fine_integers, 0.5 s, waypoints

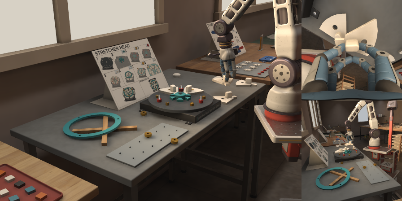R 500 -249 110, -17 -3 -99, 13 -99 1, 27, tips 18 -20 147, 18 23 147, -18 7 142, -18 -5 142. Base. Camera 771 1427 584, 7 -94 -34, -100 -7 -2
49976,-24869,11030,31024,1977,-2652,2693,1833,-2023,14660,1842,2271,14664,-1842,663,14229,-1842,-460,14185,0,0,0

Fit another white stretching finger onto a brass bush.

56234,-18219,11405,30346,-9068,-2519,1165,1833,-220,13957,1942,-379,13663,-1842,-341,13727,-1842,500,13673,7,9,1
